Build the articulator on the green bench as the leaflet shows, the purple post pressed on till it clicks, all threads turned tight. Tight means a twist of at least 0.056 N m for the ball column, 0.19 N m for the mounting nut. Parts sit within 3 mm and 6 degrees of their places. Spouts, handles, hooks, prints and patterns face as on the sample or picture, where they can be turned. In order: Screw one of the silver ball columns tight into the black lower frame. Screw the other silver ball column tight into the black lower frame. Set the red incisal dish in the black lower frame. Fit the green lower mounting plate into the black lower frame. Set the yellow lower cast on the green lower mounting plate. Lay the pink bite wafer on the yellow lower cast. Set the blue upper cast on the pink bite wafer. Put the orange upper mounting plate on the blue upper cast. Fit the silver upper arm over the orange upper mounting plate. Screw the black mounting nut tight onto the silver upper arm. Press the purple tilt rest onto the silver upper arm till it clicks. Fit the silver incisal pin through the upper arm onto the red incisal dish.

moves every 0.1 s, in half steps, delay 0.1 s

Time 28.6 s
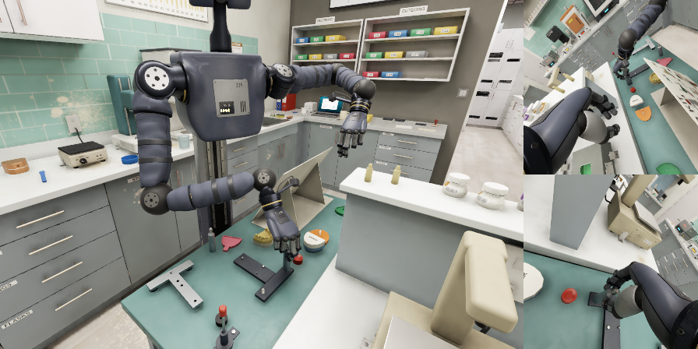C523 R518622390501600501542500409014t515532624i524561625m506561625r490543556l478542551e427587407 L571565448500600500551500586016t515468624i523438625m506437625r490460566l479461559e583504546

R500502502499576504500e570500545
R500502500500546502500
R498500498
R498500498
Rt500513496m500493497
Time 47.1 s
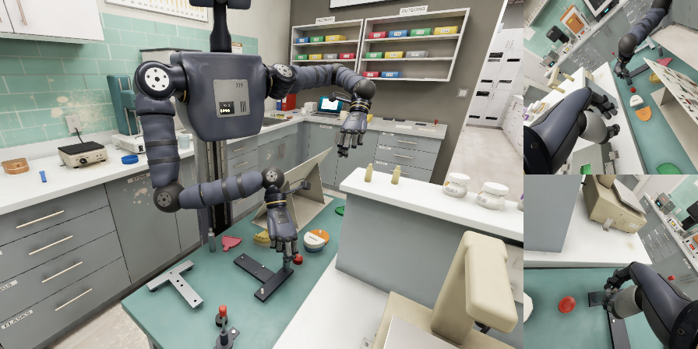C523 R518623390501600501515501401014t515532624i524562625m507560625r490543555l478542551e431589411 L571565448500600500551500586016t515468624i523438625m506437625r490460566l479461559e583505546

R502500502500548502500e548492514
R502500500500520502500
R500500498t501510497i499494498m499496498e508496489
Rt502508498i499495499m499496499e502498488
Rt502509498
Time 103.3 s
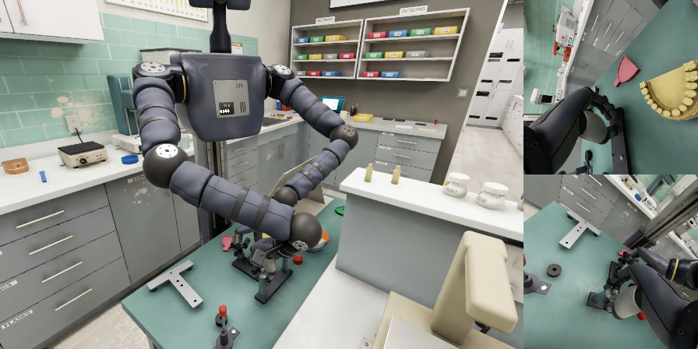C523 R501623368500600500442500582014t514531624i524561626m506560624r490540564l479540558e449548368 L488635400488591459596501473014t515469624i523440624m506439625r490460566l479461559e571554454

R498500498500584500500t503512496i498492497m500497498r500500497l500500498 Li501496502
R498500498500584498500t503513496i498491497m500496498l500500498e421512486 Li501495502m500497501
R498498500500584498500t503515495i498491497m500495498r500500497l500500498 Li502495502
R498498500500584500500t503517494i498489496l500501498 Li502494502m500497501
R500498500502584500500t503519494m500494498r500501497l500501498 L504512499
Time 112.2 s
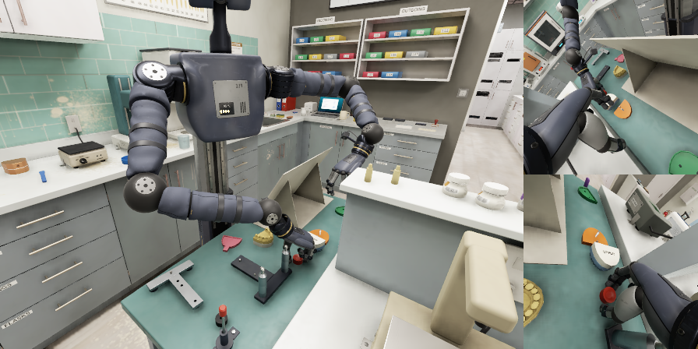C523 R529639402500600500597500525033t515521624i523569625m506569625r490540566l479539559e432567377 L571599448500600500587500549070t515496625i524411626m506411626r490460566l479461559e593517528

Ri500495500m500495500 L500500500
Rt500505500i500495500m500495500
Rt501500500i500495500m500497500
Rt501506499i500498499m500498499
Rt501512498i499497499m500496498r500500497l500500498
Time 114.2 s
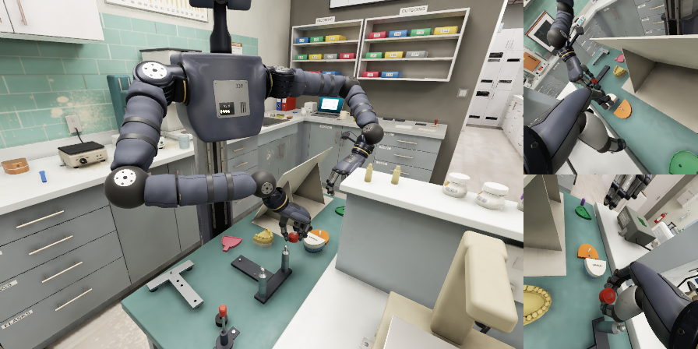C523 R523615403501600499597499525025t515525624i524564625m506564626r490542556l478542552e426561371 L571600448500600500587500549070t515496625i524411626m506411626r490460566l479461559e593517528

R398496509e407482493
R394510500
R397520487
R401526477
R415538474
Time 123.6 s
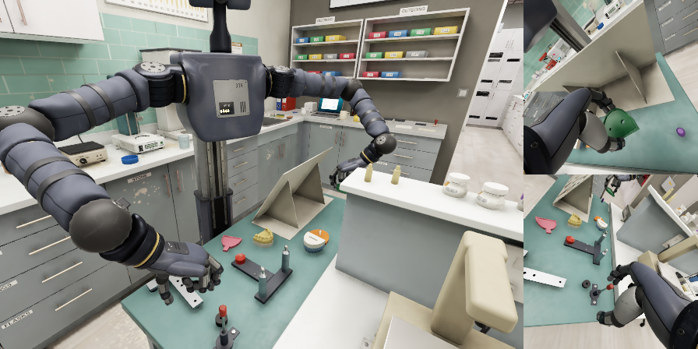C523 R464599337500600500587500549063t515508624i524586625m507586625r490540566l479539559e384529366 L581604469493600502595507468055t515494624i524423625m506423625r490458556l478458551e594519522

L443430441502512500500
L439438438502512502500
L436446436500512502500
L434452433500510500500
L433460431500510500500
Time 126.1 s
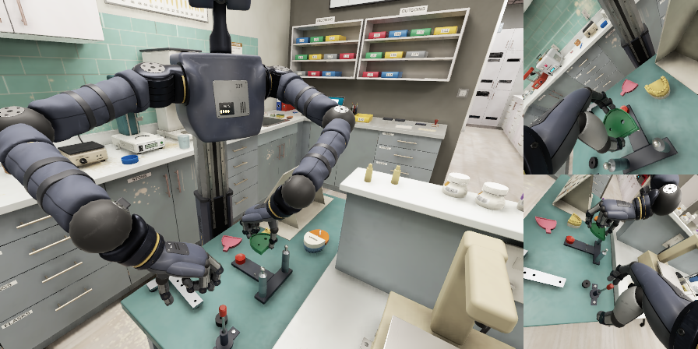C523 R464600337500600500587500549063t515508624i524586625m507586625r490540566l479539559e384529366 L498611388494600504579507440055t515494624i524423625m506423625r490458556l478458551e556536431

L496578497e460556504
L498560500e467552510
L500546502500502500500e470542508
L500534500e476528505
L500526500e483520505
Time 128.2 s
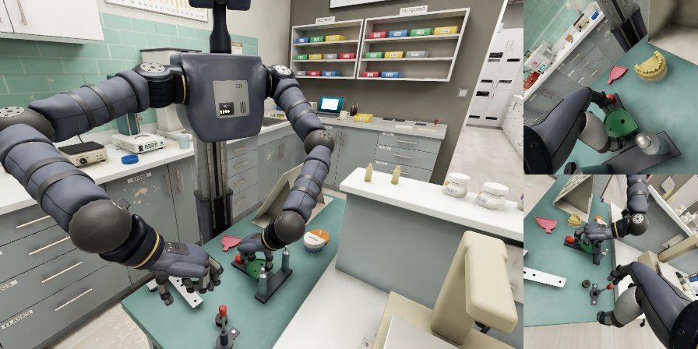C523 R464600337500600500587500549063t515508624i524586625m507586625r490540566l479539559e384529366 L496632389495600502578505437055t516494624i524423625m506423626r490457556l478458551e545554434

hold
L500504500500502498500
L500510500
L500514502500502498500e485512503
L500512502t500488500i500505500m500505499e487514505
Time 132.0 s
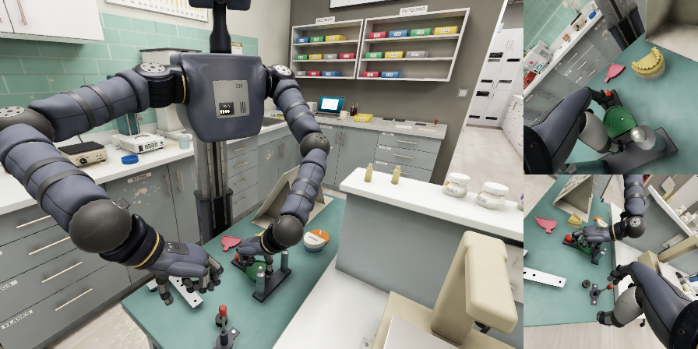C523 R464600337500600500587500549063t515508624i524586625m507586625r490540566l479539559e384529366 L496635389497600502577504436072t515499624i524412626m507411625r490460566l479461560e542557435

L502500498
L505500497
L505500497
hold
L502500498
hold
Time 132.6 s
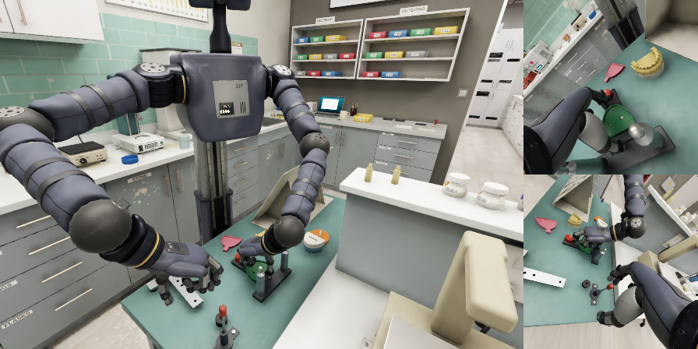C523 R464600337500600500587500549063t515508624i524586625m507586625r490540566l479539559e384529366 L496635388497600502577504436073t515499624i524412626m507411625r490460566l479461560e541557434

hold
hold
L500486500t500501501
L500468500
L502452500500498500500t500498500
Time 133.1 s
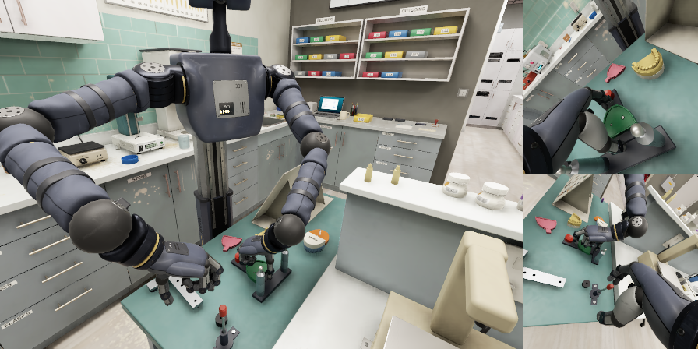C523 R464600337500600500587500549063t515508624i524586625m507586625r490540566l479539559e384529366 L496633388497600502577504436074t515500625i524411626m507411625r490460566l479461560e542556434

R502500502 L502440502500496500500i499503500m500504501
R509498516500504500500 L503420505500492500500t500491499i499511499m500512500
R525498530500512500500 L507400507500488500500t500489500i500511500m500512500e560458508
R554490536500526500500 L514390513500486500500t500488500i500512500m500512500e567452514
R583480534500538500500 L523388519500484500500t500488500i500512500m500512500e567454520
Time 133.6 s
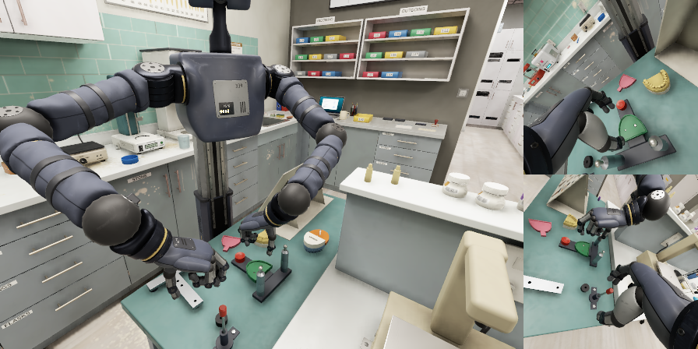C523 R468599341500600500590500543063t515508624i524586625m507586625r490540566l479539559e383529366 L498612389497600501581503442052t515490624i524422625m507423625r490460566l479461560e554549436

R602470519498544500500 L533394527502482500500t500490500i500511500m500505500e569458531
R612464501498546500500 L544400536502482500500t500490500i500505500m500506500e573458542
R613460485500546500500 L556412546500480500500t500501500i500501500m500502500
R611460478500544498500 L566426555500478500500t500497499i500503499m500506499r500500499l500500499
R608460480500546498500 L576446565502478500500t500497500i500501500m500501500r499500500l500501500
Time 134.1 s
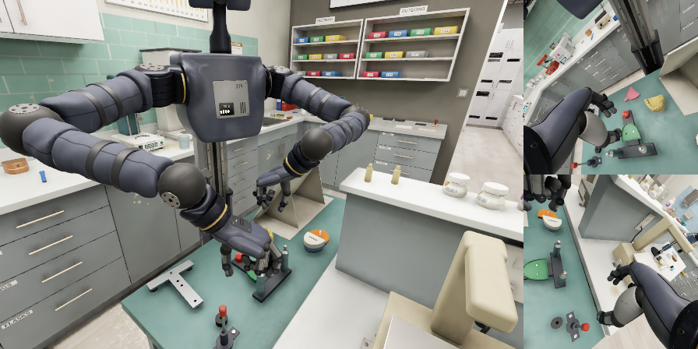C523 R496591341500600500600500503063t515508624i524586625m507586625r490540566l479539559e396527360 L509585398497600500590503457031t515479624i524433625m507433626r490460566l479461560e574538446

R606464491500548500500 L583464572502478500500t500495500l500500501e569478600
R597476526500552502500e582508490 L587482575500478500500t500496500r500500501l500500501e561482611
R579490561500554500500e570524498 L591492574500478500500t500497499i500502499m500502499l500499500e551482617
R546508593498546498500e548532504 L591502574502476498500t500492498i499505499m499504498r500499498l500500498
R515518607498536500500 L591508572502474498500t500499500i500501500m500501500r500499500l500500499
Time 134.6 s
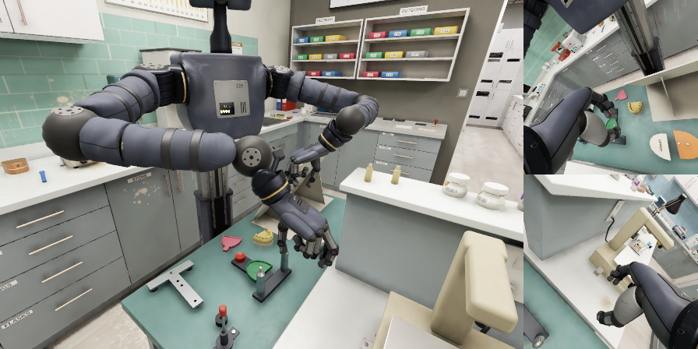C523 R521585348500600500591500459063t515508624i524586625m507586625r490540566l479539559e417527356 L533578417497600499597503477022t515472624i524435625m507435625r490460566l479461560e592532474

R489528612500526500500 L591518564500470498500t500495500i500502500m500501500r500500499l500500499
R477532610500518500500 L593528554500464498500t500503501i501497500m500497501r500500501l500500501
R471536608500514500500 L589550535502456498500
R469536608500512500500e515542515 L585568512500448498500i500497501r500500501
R467540608502510500500e521544519 L583576495500444498500l501500500
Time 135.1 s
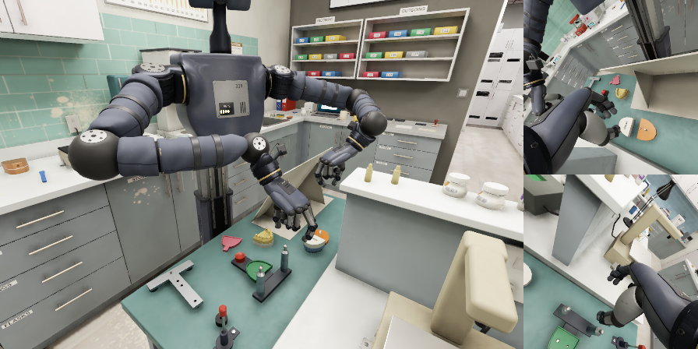C523 R518593378500600499581499442063t515508624i524586625m507586625r490540566l479539559e423538359 L557587431498600500599502512022t515471624i524435625m506434625r490460566l478461560e596529505

R466542603502510500500e526550524 L582572490500446498500
R466544603500510500500e530560531 L577550502500460498500
R468546604500510500500e533564537 L570522515500474498500
R469554602502510502500e533568546 L549504518500486498500
R470560596500508502500e528568551 L528498514
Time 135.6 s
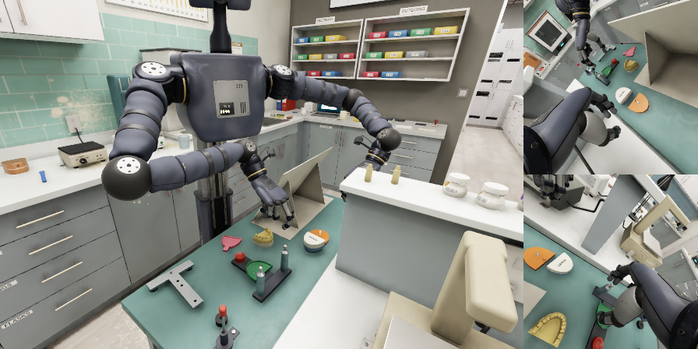C523 R509604407501600500575499434063t515508624i524586625m507586625r490540566l479539559e429553366 L578600432500600500588500548023t515472624i524434626m506434625r490460566l479461559e595529515

R473564582500506500500e520562551 L513498507
R476566567500506500500e511552547
R482562545e505540536
R490554527500502500500e499526524 L498500498500498500500
R498542512 L500500500
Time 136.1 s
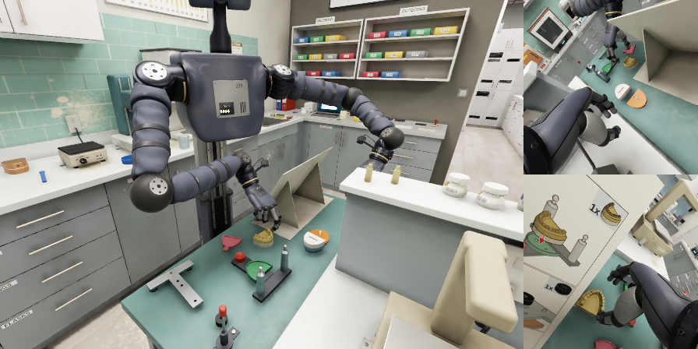C523 R503621425500600499572499430063t515508624i524586625m507586625r490540566l479539559e434568379 L580600433500600500587500549023t515472624i524434626m506434625r490460566l479461559e595528516

R499532504
R500518500
hold
R500500498
hold
hold
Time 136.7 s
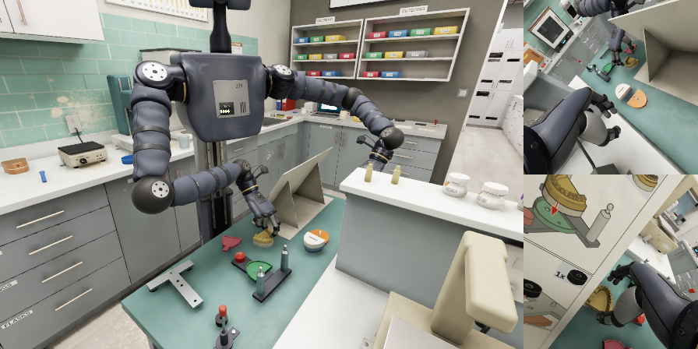C523 R503627426500600500572500430063t515508624i524586625m507586625r490540566l479539559e433571381 L581600433500600500587500549023t515472624i524434626m506434625r490460566l479461559e594528516

hold
R498512500
R498522500502502502500
R498530500
R500530500500500500500
R500528500e500502502
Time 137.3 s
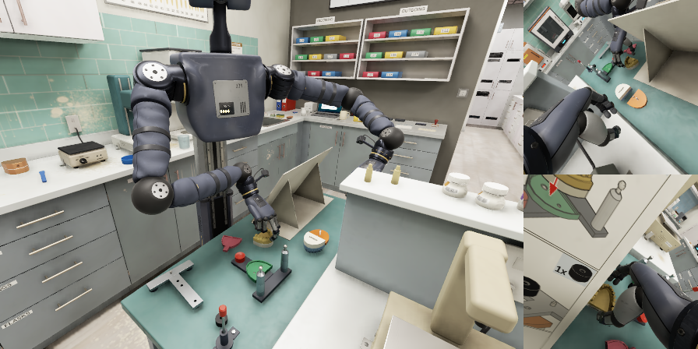C523 R503631425499600500571501430063t515508624i524586625m507586625r490540566l479539559e433572382 L581600433500600500587500549023t515472624i524434626m506434625r490460566l479461559e595528516

R500522500
R500512500
hold
hold
Rt500506500i500495500m500495500
hold
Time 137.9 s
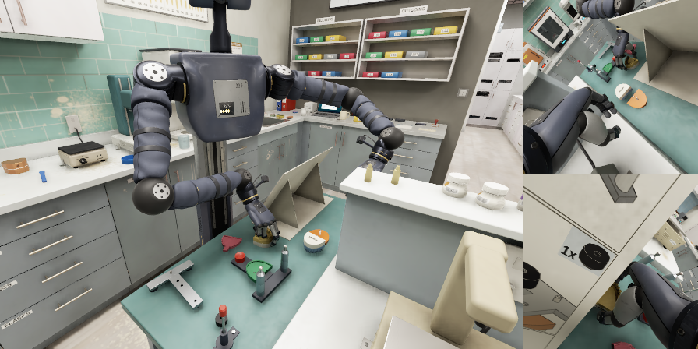C523 R503636425499600500571500430063t515508624i524586625m507586625r490540566l479539559e433572383 L581600433500600500587500549023t515472624i524434626m506434625r490460566l479461559e595528516

Rt500506500i500495500m500495500
Rt500505500i500495500m500495500
Rt500504500i500499500m500495500
Rt500499500m500499500
Rt500508499i499496499m500497499r500501499l500500499
Rt501516498i499492499m500494498r500500497l500500497
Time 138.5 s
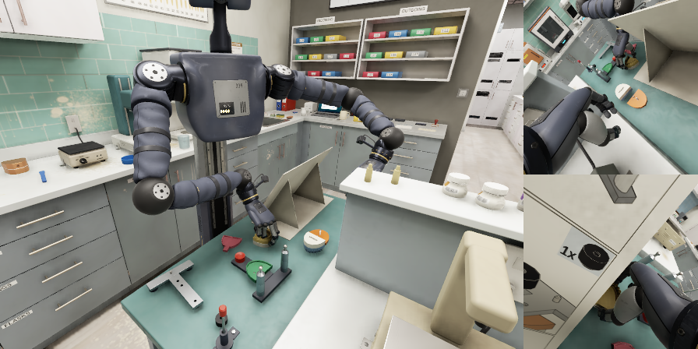C523 R503636425499600500571500430051t515514624i524580625m506579625r490540566l479539559e433572383 L581600433500600500587500549023t515472624i524434626m506434625r490460566l479461559e595528516

Rt501521497i499490499m500491498l501500497
Rr500500497
Rt501521496i499489499m500489498r500500497l501501498
Rr500500497l501501498
Rr500500497l500500498
Rr500500497l500500498
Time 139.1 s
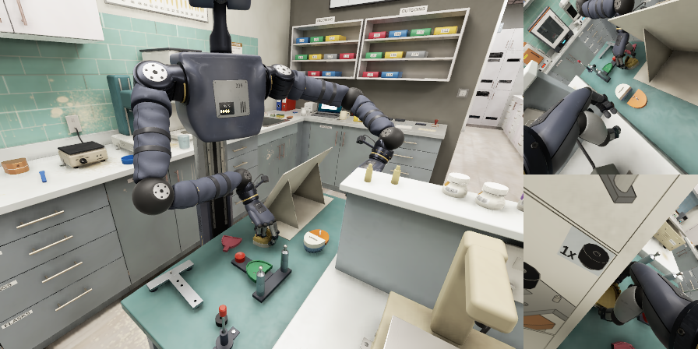C523 R503636425499600500571500430048t515516624i524579625m507578625r490540561l479540555e433572383 L581600433500600500587500549023t515472624i524434626m506434625r490460566l479461559e595528516

hold
Rr500501498l500501498e486510507
Re464528525
Re446540542
Rr499501499l500501499e444540552
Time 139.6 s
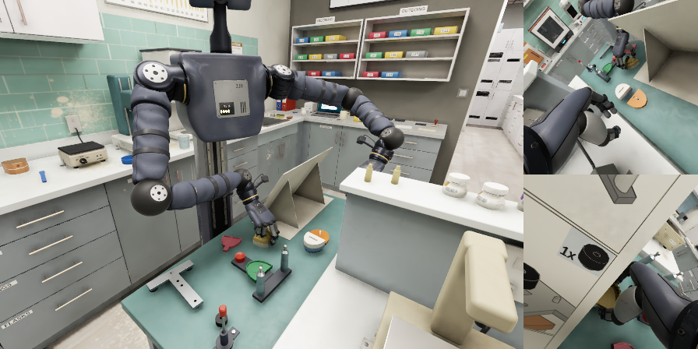C523 R503636425499600500571501430048t515516624i524579625m507578625r490541558l479541552e429575385 L581600433500600500587500549023t515472624i524434626m506434625r490460566l479461559e595528516

R500500500e447538557
Re451536559
Rr500502499e454532564
Re456528566
Re461526572
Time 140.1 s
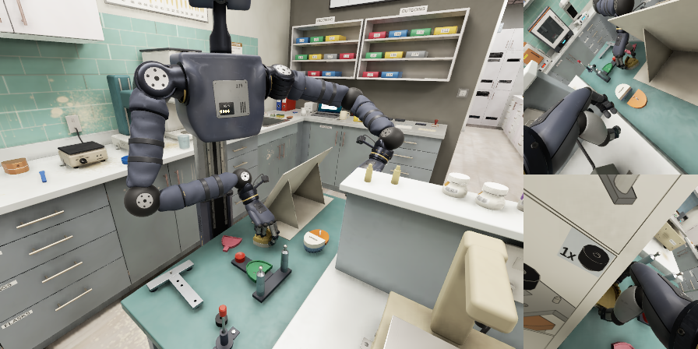C523 R503636425499600500571501430048t515516624i524579625m507578625r490542556l478542551e416585401 L581600433500600500587500549023t515472624i524434626m506434625r490460566l479461559e595528516

Re464524574
Re469520579
R500492500500498500500e477512563
R498480498500490500500e485502521
R501468494500474498500e487492473
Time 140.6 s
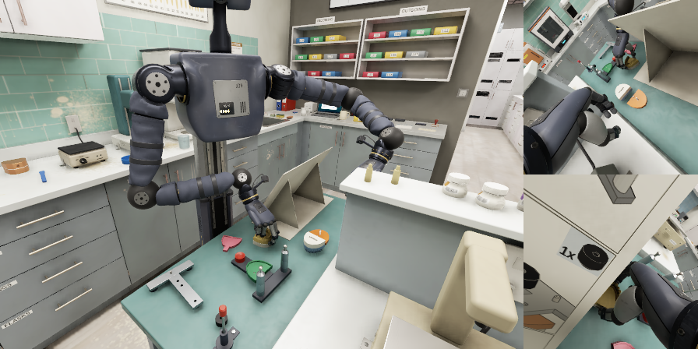C523 R503635426499600500572501430048t515516624i524579625m507578625r490543556l478542551e407591420 L581600433500600500587500549023t515472624i524434626m506434625r490460566l479461559e595528516

R499466485500450498500e483476425
R497466477500432500500e481460394
R496470469500424500500
R496472462500422500500
R494474458502422500500
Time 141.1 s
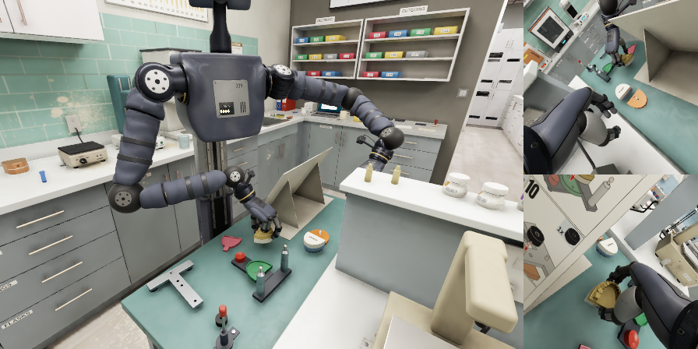C523 R502627421499600499596500471048t515516624i524579625m507578625r490543556l478542551e403583401 L581600433500600500587500549023t515472624i524434626m506434625r490460566l479461559e595528516

R495476456502422500500
R495480454502424500500
R493482454502424500500
R493484454502424500500
R494486458502424500500
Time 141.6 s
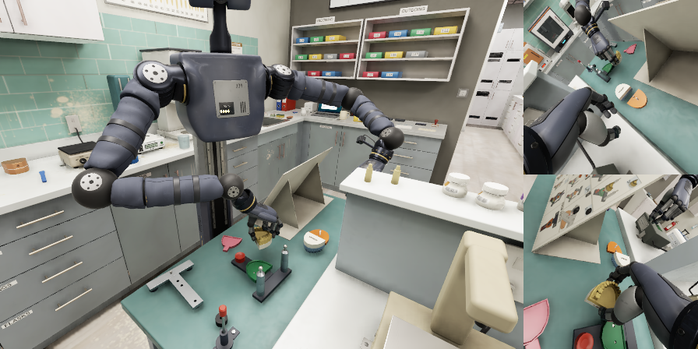C523 R501622409499600499591501542048t515516624i524579625m507578625r490543556l478542551e405562374 L581600433500600500587500549023t515472624i524434626m506434625r490460566l479461559e595528516

R496490462502424500500
R495492466502424500500t503520496m499489497
R494494470500424500500
R494496472500422500500
R493500474500422500500
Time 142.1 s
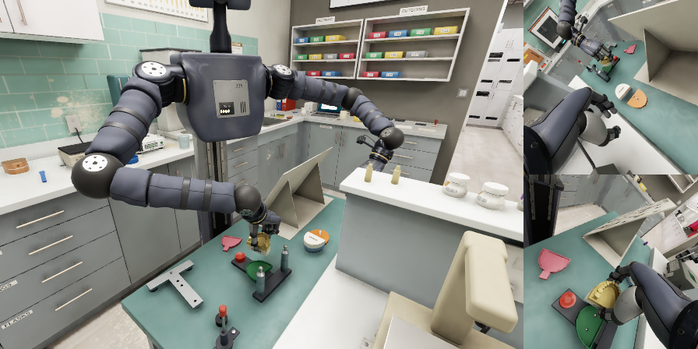C523 R499620399500600499542501591048t516516624i524579625m506578625r490543556l478542551e417551365 L581600433500600500587500549023t515472624i524434626m506434625r490460566l479461559e595528516

R493502476500424500500t500521496
R492504478500424500500
R492506480500422502500
R494508480498422502500e566488506
R493512482498424500500e562486507
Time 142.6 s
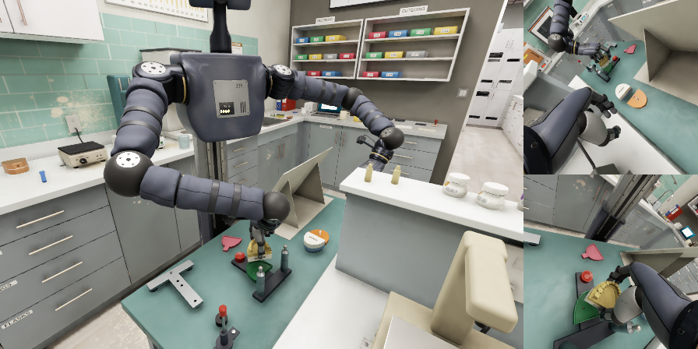C523 R497621393500600500471500596048t516516624i524579625m506578625r490543556l478542551e434550365 L581600433500600500587500549023t515472624i524434626m506434625r490460566l479461559e595528516

R493518482500426500500e558484508
R495524487500440500500e547490510
R497526493498468500500e527502510
R498520498498488500500e513506507
R498510500
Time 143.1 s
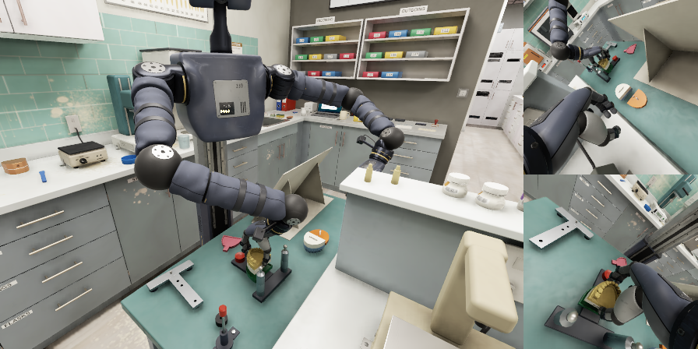C523 R496626389500600500424500565048t516516624i524579625m506578625r490543556l478542551e447548367 L581600433500600500587500549023t515472624i524434626m506434625r490460566l479461559e595528516

R500502500500500500500
R500500502
hold
Rt500520496
hold
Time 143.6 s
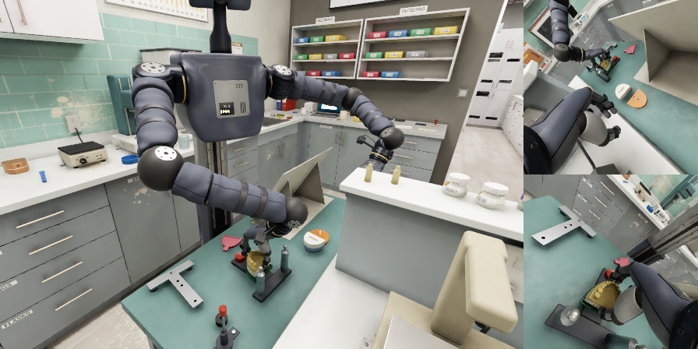C523 R496628389500600500423500564048t516516624i524579625m506578625r490543556l478542551e447548368 L581600433500600500587500549023t515472624i524434626m506434625r490460566l479461559e595528516

hold
hold
R500504500500500502500
R502508500500498502500
R502512502
R500514502t500516497i500492499m500493498
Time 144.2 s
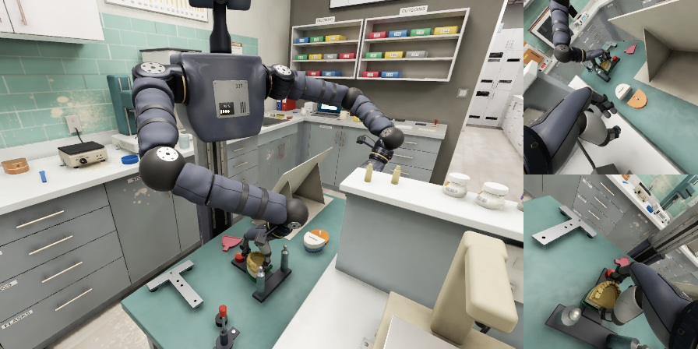C523 R496629389499600500423500564048t515516624i524579625m506578625r490543556l478542551e448549369 L581600433500600500587500549023t515472624i524434626m506434625r490460566l479461559e595528516

Rt500505500i500497500m500497500
Rt500499500i500501500m500501500
Rt500498500i500502500m500502500
Rt500497500i500504500m500503500
Rt500496500i500504500m500504500
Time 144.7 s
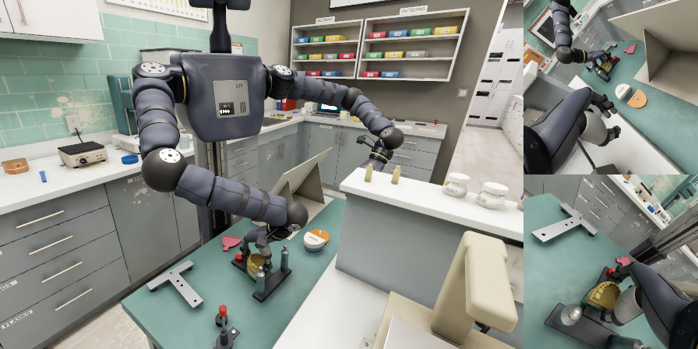C523 R496631390499600500423500564052t514513624i524580626m506580625r490543556l478542551e449550369 L581600433500600500587500549023t515472624i524434626m506434625r490460566l479461559e595528516

Rt500496500i500504500m500504500r500498503l500500503
R500500500r500497504l500499503
Rr500500505l501498506
Rr500499503l500499503
R500500500r500500502l500500503
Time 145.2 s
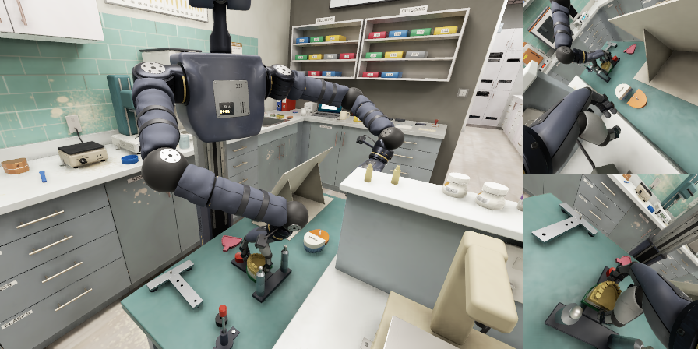C523 R496631389499600500423500564061t514509624i524585626m506584625r490541561l478540556e449550369 L581600433500600500587500549023t515472624i524434626m506434625r490460566l479461559e595528516

Rr500500502l500500502
Rr500501503
Rr500500502
Rr500500502l501500501
R500498500
R500486500r500499501
R500472500r500499501l500499501
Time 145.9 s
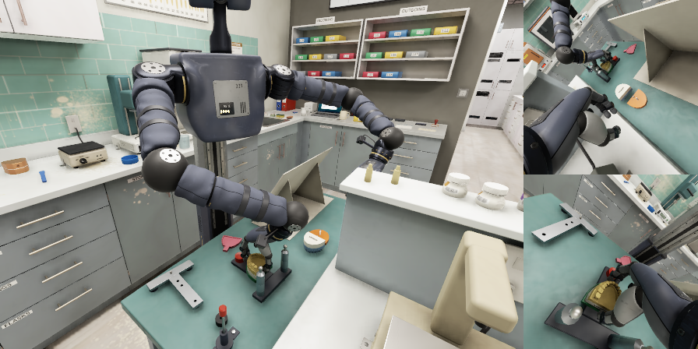C523 R496631389499600500423500564061t514509624i524585626m506584625r490541565l479540559e449550369 L581600433500600500587500549023t515472624i524434626m506434625r490460566l479461559e595528516

R500464500
R497460504500504500500
R489460512500522500500
R476464528500542500500t501496500i500504500m500505500e450486477
R455476552500558500500t501488500i500511500m500512500e421498479
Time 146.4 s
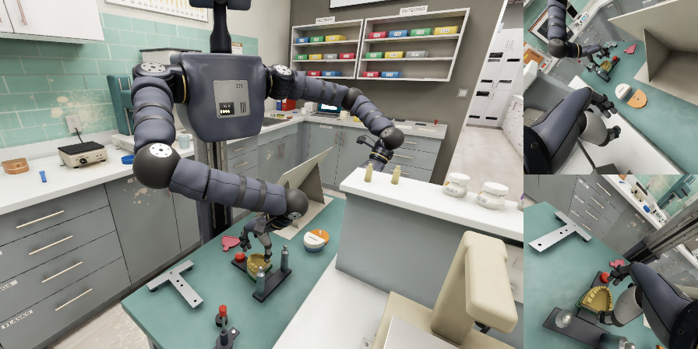C523 R495621391500600499427500569061t514509624i524585626m506584625r490540566l479539560e445546366 L581600433500600500587500549023t515472624i524434626m506434625r490460566l479461559e595528516

R438490573500568500500e397512487
R430508583502570498500t500493500e386522497
R431522586502570498500
R438536583502568500500
R446546573500562500500i500501500
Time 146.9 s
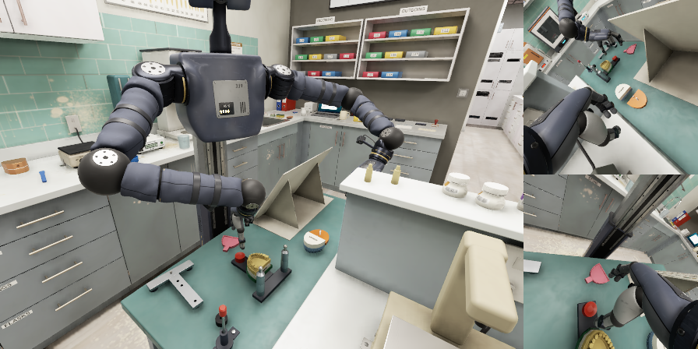C523 R480621409500600499479501598084t515497624i524596626m506596625r490540566l479539560e418549364 L580600433500600500587500549023t515472624i524434626m506434625r490460566l479461559e595528516

R460548553500552498500
R475544534502542498500
R487538516502528500500
R495532505500514500500
R500518500
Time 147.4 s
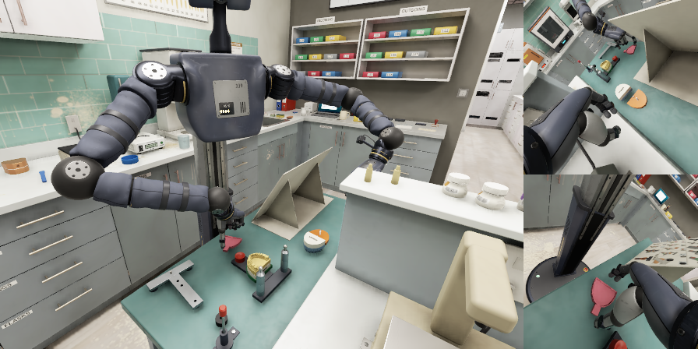C523 R471632422500600500523500597085t515497624i524597626m506596625r490540566l479539560e401555370 L580599433500600500587500549023t515472624i524434626m506434625r490460566l479461559e595528516

hold
R500502500
hold
R500500500
hold
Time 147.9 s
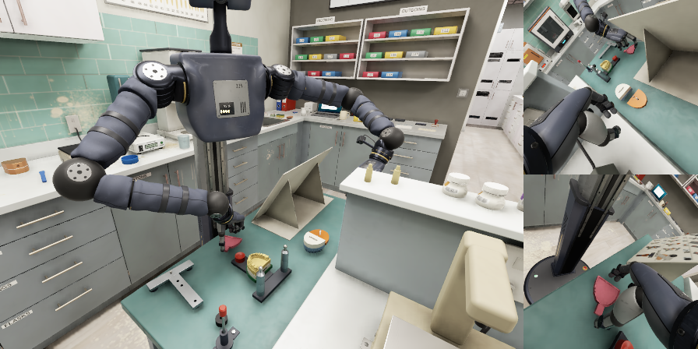C523 R471635422500600500525500597085t515497624i524597626m506596625r490540566l479539560e401556371 L581600433500600500587500549023t515472624i524434626m506434625r490460566l479461559e595528516

hold
hold
R500510500
R500518500
R500520500
R502518500
